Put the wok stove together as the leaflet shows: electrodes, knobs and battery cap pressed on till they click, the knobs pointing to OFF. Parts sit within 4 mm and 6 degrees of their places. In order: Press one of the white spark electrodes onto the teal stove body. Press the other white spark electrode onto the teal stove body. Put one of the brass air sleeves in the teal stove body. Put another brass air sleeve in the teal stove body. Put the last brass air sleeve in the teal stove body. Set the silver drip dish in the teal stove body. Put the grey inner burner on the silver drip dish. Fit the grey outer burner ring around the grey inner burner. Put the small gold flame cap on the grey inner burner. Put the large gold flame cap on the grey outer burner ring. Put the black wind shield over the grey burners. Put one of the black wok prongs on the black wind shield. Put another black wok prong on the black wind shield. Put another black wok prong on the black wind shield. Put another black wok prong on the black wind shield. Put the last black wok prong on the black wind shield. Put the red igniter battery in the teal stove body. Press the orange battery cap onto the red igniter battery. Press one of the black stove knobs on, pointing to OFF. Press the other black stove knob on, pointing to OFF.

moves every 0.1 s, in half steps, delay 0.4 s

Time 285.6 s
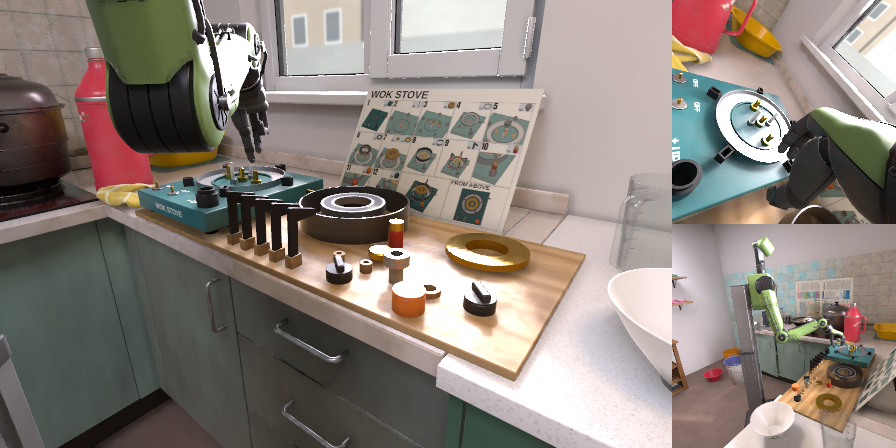C521 R455535449507599511491490599045t515517624i524577626m506578625r490540566e458507347

R564512417501510498500
R564514419501508498500
R565516421499506498500
R566520423498504501500
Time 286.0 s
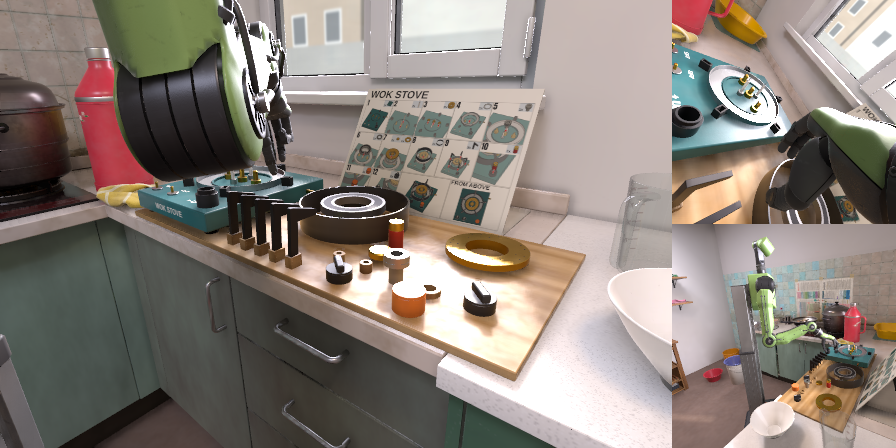C521 R470537429512598515501485599049t515515624i524579625m506579625r490540566e472507326

R566524423497504503500
R568528425493502506500
R569530428492500508500
R570532432490500509500
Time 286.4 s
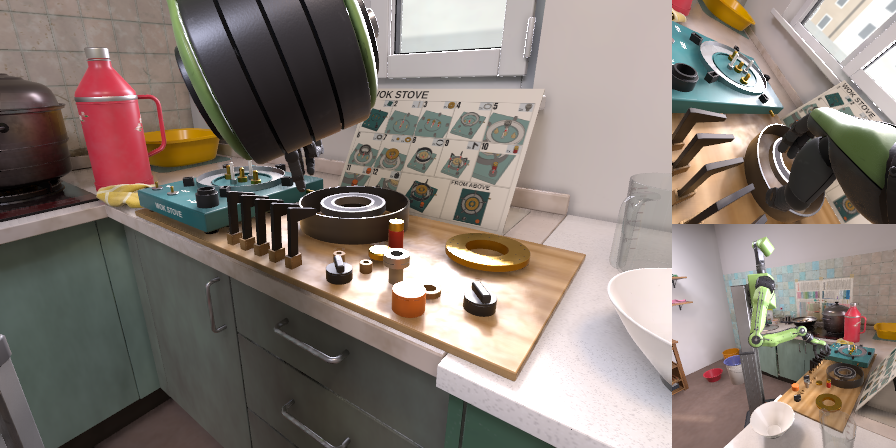C521 R484540411514598515507484598049t515515624i524579625m506579625r490540566e491497307

R569534435489500512500
R564534440489498512500
R558530448490498509500
R541522461493500506500
